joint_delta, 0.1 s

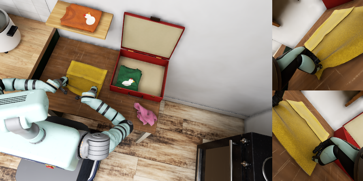R joints 34 29 -55 116 42 -111 104, 412 -67 825, 0 0 -100, 100 0 0, 6, tips 11 30 103, 19 49 106, 3 48 105. L joints 44 49 -67 118 43 -91 108, 430 142 813, 0 -1 -100, -100 0 0, 0, tips 11 -35 102, 14 -48 104, 3 -46 103. Torso joints 270. Base. Camera -6 -322 2036, 40 -2 -92, 23 -97 12

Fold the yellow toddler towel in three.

R495498499506499492504507t501497501i499502500m500503501 L498499498496498503499500t506478489i503517492m501507497 B500500500
